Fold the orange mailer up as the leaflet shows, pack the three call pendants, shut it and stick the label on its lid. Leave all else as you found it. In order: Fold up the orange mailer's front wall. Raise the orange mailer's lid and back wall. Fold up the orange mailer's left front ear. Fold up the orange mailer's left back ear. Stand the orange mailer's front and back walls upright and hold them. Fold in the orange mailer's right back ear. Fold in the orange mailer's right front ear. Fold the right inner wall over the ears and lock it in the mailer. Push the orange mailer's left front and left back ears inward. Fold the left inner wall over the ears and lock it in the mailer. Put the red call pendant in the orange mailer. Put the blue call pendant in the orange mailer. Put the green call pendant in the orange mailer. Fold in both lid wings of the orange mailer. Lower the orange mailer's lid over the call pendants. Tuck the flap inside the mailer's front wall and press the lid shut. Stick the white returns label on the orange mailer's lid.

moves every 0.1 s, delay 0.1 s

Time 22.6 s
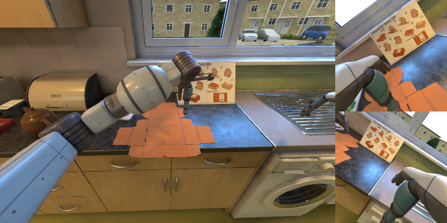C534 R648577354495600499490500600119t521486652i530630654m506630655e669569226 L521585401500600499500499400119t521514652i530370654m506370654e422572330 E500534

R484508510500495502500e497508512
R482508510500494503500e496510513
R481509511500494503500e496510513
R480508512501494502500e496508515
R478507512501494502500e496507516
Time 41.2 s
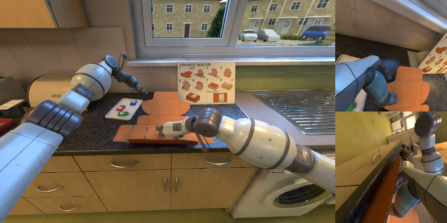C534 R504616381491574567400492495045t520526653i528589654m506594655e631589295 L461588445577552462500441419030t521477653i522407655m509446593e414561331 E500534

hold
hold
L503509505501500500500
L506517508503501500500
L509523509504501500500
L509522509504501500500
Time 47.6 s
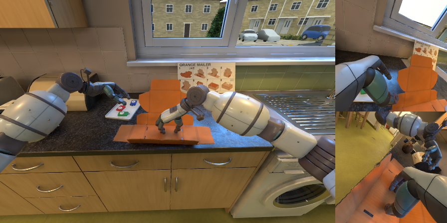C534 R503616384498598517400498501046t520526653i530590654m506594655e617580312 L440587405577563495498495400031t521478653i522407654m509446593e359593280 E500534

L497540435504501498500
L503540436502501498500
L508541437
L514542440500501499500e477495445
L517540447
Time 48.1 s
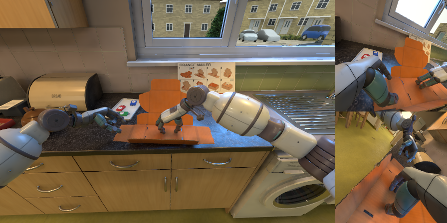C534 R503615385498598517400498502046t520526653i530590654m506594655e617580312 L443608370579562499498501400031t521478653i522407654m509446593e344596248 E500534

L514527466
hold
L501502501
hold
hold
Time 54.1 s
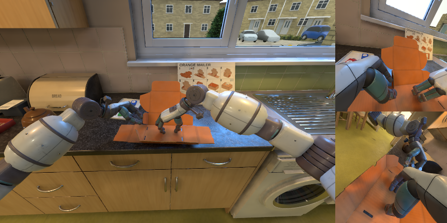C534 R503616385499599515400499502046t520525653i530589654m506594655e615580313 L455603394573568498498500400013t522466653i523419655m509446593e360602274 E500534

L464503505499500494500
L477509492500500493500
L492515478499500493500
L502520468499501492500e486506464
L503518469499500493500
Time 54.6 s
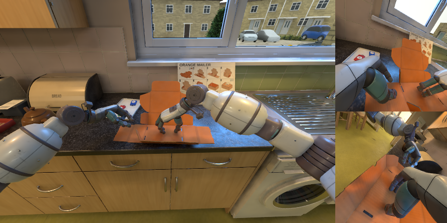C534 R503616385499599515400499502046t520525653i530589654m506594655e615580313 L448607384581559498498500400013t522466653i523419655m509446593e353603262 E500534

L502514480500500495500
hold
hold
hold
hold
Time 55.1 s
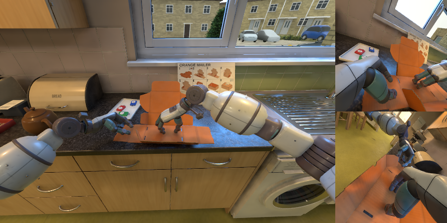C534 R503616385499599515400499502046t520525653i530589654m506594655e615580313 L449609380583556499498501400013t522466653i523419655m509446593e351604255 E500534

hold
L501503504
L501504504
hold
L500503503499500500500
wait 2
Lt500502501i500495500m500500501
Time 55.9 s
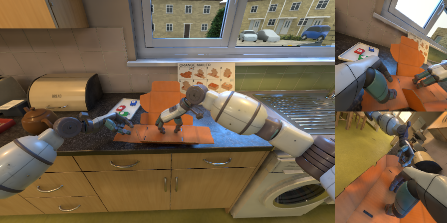C534 R503616385499599515400499502046t520525653i530589654m506594655e615580313 L449610381583556498498500400013t522466653i523419655m509446593e352604256 E500534

Lt499520503i499475499m499496512
Lt498546498i501448491m497466540
Lt499564485i501440483m495428543
Lt500557476i507453481m498406524
Lt501535479m500431502
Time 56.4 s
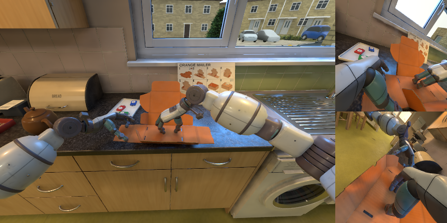C534 R503616385499599515400499502046t520525653i530589654m506594655e615580313 L449610381583556498498500400119t520529644i525355641m504379641e352604256 E500534

Lt501515488i505485490
Lt501505494m501485494
Lm500492496
L500503508497504500500t500501498
L500502518492512499500
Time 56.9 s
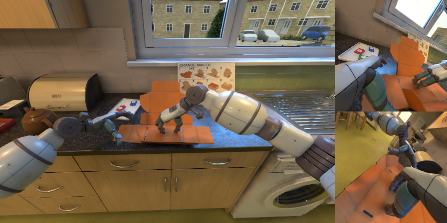C534 R503616385499599515400499502046t520525653i530589654m506594655e616580313 L449610382583556494494498400119t521544630i530340631m506340631e352605257 E500534

L501501526487518498500
L502501529485520498500
L503502528485520499500
L503502527486520499500
L509501521489516499500
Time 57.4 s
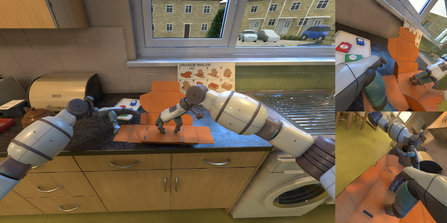C534 R503616385499599515400499502046t520525653i530589654m506594655e616580313 L450609391577547457463478410119t521544630i530340631m506340631e367603284 E500534

L518503512494509500500
L524504504
L526504501
L527504502
L527505503
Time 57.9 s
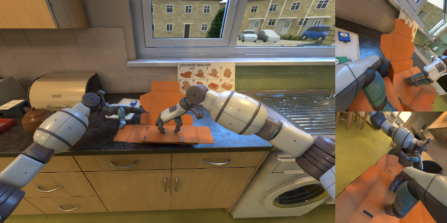C534 R503616385499599515400499502046t520525653i530589654m506594655e616580313 L461609393573545449456474414119t521544630i530340631m506340631e376603292 E500534

L521506500502500500500
L512506496505501499500
L504507492508502499500i502500500
L500507492509502500500
R501520503499500500500 L499509491509502499500
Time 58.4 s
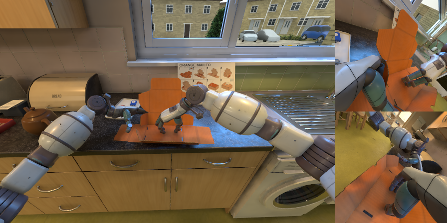C534 R503616385499599515400499502046t520525653i529589654m506594655e616580313 L466612389573550453455483412119t521544630i530340630m506340631e376607289 E500534

L499509492508501498500e492507486
L500510492507500497500
L501509493507499497500
L502510492507499497500
L502510492507498496500
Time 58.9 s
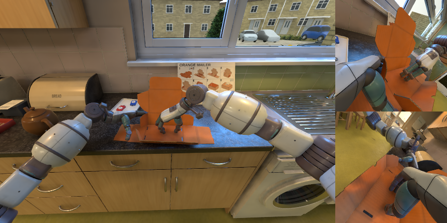C534 R503616385499599514400499502046t520525653i529589654m506594655e615580313 L467614385575552460455496411119t521544630i530339630m506340631e372612281 E500534

L505509493505494496500
L510507495502488496500i500501501
L514504497500483497500
L517503497500481496500i499502501
L518503497500480496500
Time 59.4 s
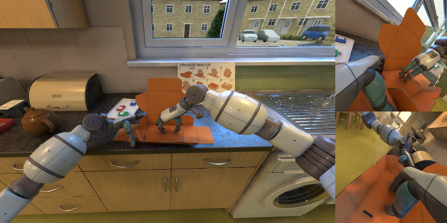C534 R503616385499599514400499502046t520525653i529589654m506594655e615580313 L472616382585549480475503403119t521544630i530339630m506340631e368617269 E500534

L519503497500480496500
L515502498500485496500e497506485
L511502499500492497500e499504492
Li501501501
Lt504499501
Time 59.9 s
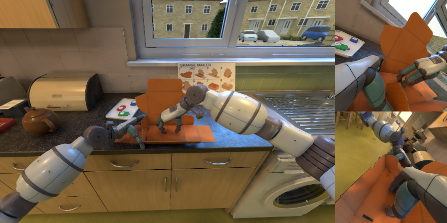C534 R503616385500599514400499502048t518521653i530585653m506594655e616579313 L476616381589545496494503400119t518545629i529341630m506340631e366619263 E500534

Lt505499501
Lt506499501
Lt505497502i501500500m500502502
Lt503494505m500505505
Lt503491509m500508508
Lt503487512m500510510
Lm500511510
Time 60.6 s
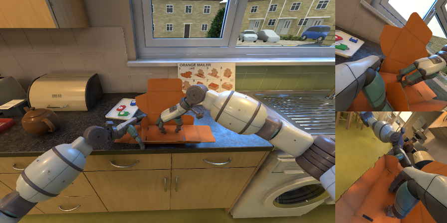C534 R503616385500599514400499502048t518521653i530585653m506594655e616579313 L476615381589545496494503400119t518544631i529340630m506346638e366619263 E500534

Lt503488509m500512509
Lt504486510m500512508
Lt504484510m500500499
hold
Lt503487509i500502502m501507502
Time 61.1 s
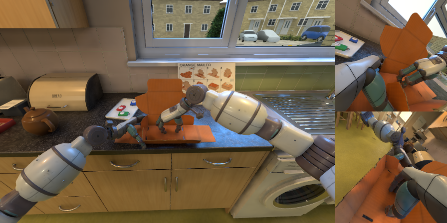C534 R503616385500599514400499502048t518520653i530585653m506594655e616579313 L476615381589545496493503400119t518538637i530340630m505353646e366618263 E500534

Lt503492504i500505504m501511505
Lt503496501i500503502m501509504
L507506503t503496501
L506505504t502492504m500506502
L505504505499497501500t502491505
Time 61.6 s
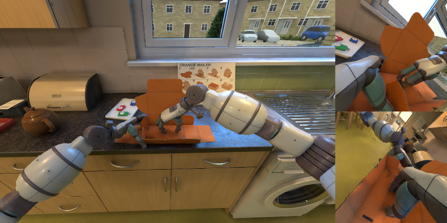C534 R503616385500599514400499502048t518521653i530585653m506594655e616579313 L476615381589545496494504400119t519538637i530343632m506355647e366618263 E500534

L504504506t502491506i500502502
L503503506499498501500t502490506
L502503506i500503502m500505501
L502503507499497501500t502491505m500505501
L501502507i500502501
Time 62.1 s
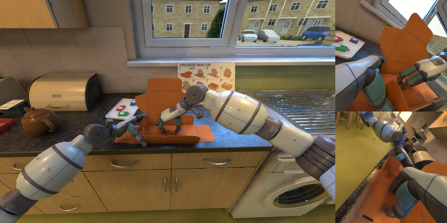C534 R503616385500599514400499502048t518521653i530585653m506594655e615579313 L475615382589546496494502400119t519533640i530345634m505358648e366618264 E500534

L501502507499497501500t502496503i500499500
L500501507t503500501i500498499m501501501
L499501508498498501500
L498500508t502499501i500501501
L497500507t502497502i500502502m500504502
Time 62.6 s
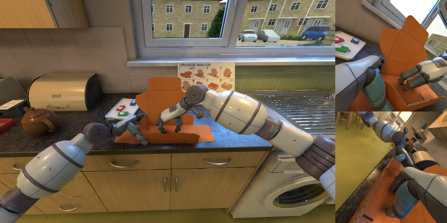C534 R503616385499599514400499502048t518521653i530585653m506594655e615579313 L475614384588547497496501400119t520533641i530344633m506361649e366617265 E500534

hold
Lt502496502i500502502
Lt501495502m500502501
Lt501494503i500503502m500502501
Lt501494503i500503502m500503501
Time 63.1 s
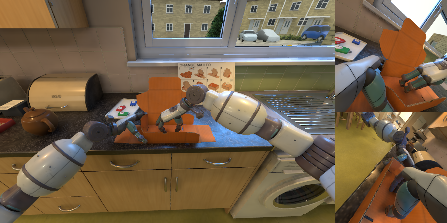C534 R503616385499599514400499502048t518521653i530585653m506594655e615579313 L474614385588547498497501400119t520531642i529347636m506364651e366617265 E500534

Lt501493503i500504502m500504501
Lt501492503i500504502m500504501
Lt501491503i500504502m500505501
Lt501491504
Lt501490504i501503502m500506502
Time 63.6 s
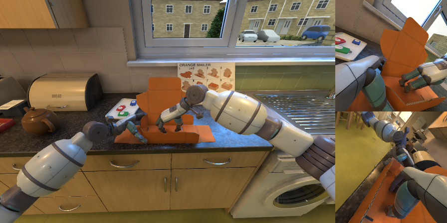C534 R503616385500599514400499502048t518521653i530585653m506594655e615579313 L474614385588547498497501400119t520527643i529351638m506365651e366617265 E500534

Lt501490504m500507502
Lt501489504i500502502m500508502
Lt501489504i500503502m500509502
Lt501488504m500510502
Li500505502
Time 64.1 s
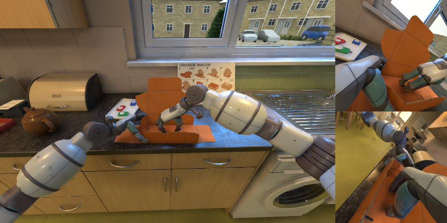C534 R503616385500599514400499502048t518521653i529585653m506594655e615579313 L474614385588547498497501400119t520524644i530354641m506366652e366617265 E500534

Lt501488504i500504502
Li500504502m499510502
Lt502488504m499511502
Li500502501
Lt502488504i500502501m499512502
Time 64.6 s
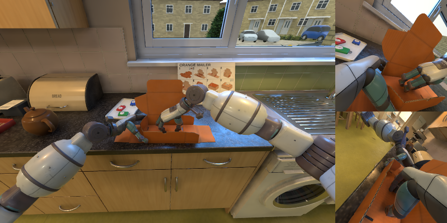C534 R503616386500599515400499502048t518521653i529585653m506594655e615579313 L474613385588547498497501400119t519521646i530360643m507366653e366617265 E500534

Lt502487504i500502501
Li500502501m499513502
R500519502t504505500i501503502m500499500 Lt502486504i500502501
R500513502t504513499i501498501m500496499 Lt502486504i500502501m499514502
R500504502t505523496i500492499m500493498 Lt502485504i500502501
R500496502t505532492i500486496m500490497 Lt502484504i500502501m499515502
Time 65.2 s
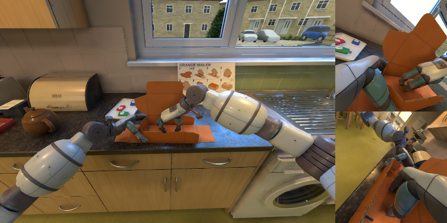C534 R503616385499599514400499502041t519526653i529584653m506591654e616580313 L474613384588547497496501400119t520520647i529363645m507366653e366617265 E500534

R502488501t504526493i500485496m500491498 Lt501483504i500506502m499521503
R521482499497505503500i500489498m500492499e517491491 Lt497481504i500509504m499523503
R545483497494511506500t501507498i500493499m500494499e536493476
R562487498491516509500t498481507i501511505m500504503e547497464
R564490498489518511500m500502503e544500461
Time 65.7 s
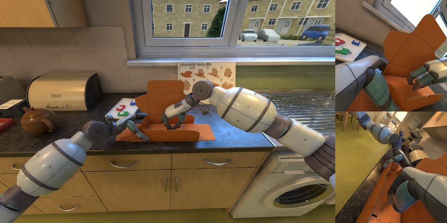C534 R514609384495599509401494512000t523554647i529570651m506579652e627577305 L474613385588547498497502400119t522518649i530364646m507365653e367617265 E500534

R546493500491515509500e532500469
R522497501495508505500 Lt497483503
Ri500501500
R498502501t500499500
hold
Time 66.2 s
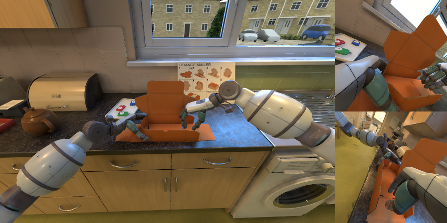C534 R529606383485599501405486529025t522535653i530581655m506581655e635577297 L474613385588547498497502400119t522517649i530364646m507364653e366617265 E500534

Lt495484503i500508503
L500500501500500500500
hold
hold
Lt494484502i501507502
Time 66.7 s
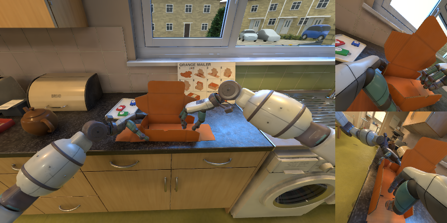C534 R529607383486599501405486529026t522535653i530581655m506581655e635577297 L474612385588547499497503400119t522517649i530366647m507366654e366617265 E500534

hold
L500504500
hold
R505500501498503502500 L501505500
R512499502496507504500 L501506500498500500500t493486502i501508502m499523502
R518499502494509506500 L501507500
R518500502494510506500 L501507500497500501500
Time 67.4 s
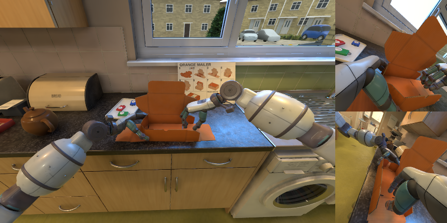C534 R532606383482598499408484535026t522535653i530581655m506581655e638577294 L474612385589546498497502400119t521517649i531366647m507365653e366617265 E500534

R522501502491514508500 L501507499
R528499504489520511500
R531501505486523514500
R529501506486524514500e520499472
R523502508486524514500e517498476 L501506500
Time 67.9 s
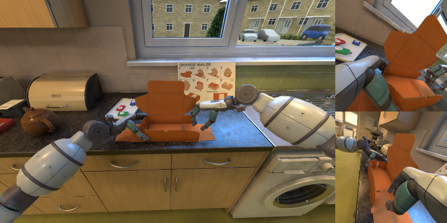C534 R543605384463592489426478564026t522535653i530581655m506581655e646578283 L474613385588547498498501400119t521517649i531365647m508365653e366617265 E500534

R518503511486524514500e514499479 Lt495486502i500510503m498524503
R513505512486524514500e510501484
R512505514486524514500e508500486
R509505515486524514500e507499489
R506506518486524514500
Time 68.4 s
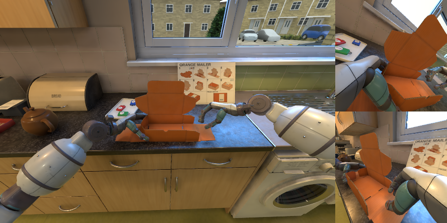C534 R551606390437577489464484592026t522535653i530581655m506581655e652578275 L474613385588547498498501400119t521517649i531365647m508365654e366617265 E500534

R498508523487524513500
R491507529487523513500 Lt496486502i500511503
R489506522491516509500
R494503511496508504500
R499501503
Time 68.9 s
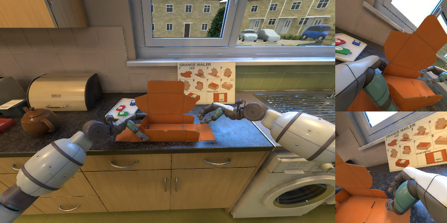C534 R548608401421561499500500600026t522535653i530581655m506581655e650579277 L474613385588547498498501400119t521517649i531365647m508365654e366617265 E500534

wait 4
R500501501
Lt497486502
hold
R500501501
hold
hold
R500501501t500499500i500501500
Rt500491502i499511502m500492494
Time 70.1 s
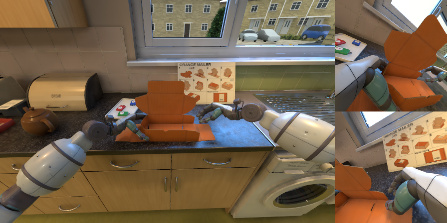C534 R548608401421561500501500600026t522535653i530581655m506581655e650579277 L474613385588547498498501400119t522517649i531365647m508365654e366617265 E500534

Rt499475503i496528503m501478476
Rt500465501i494536500m502474455
Rt501465498i493532497m502483450
Rt501474496i495522495m501495466
Rm501500484
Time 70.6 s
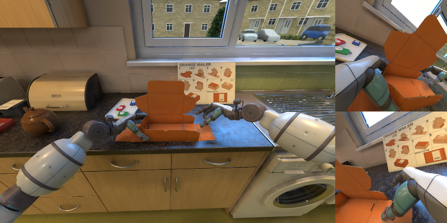C534 R548608401421561500501500600071t522496655i523622655m508554603e650579277 L474613385588547498498501400119t522517649i531365647m508365654e366617265 E500534

Rm500501494
hold
Rt500502501i500498501m500500499
R500501501t500506501i500494502
R499501502t500509501i500491502
